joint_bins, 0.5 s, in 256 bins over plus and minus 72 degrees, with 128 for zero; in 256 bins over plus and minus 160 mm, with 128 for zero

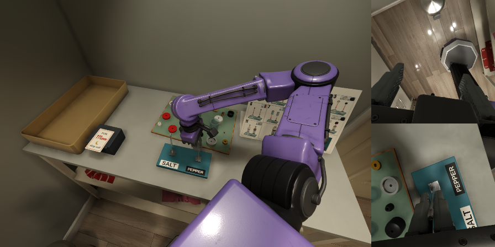R joints 142 76 25 132 -54 -104 60, 329 -329 129, -20 -13 -97, -37 93 -5, 9. L joints 170 -17 -49 100 52 -104 -17, 364 434 458, 0 0 -100, 0 -100 0, 94. Torso joints 829. Base. Head -43 50. Camera 107 -53 681, 47 -45 -76, -69 -73 0

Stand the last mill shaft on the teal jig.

130 133 127 127 127 127 125 1 128 128 128 128 128 128 128 255 128 128 128 128 128 128
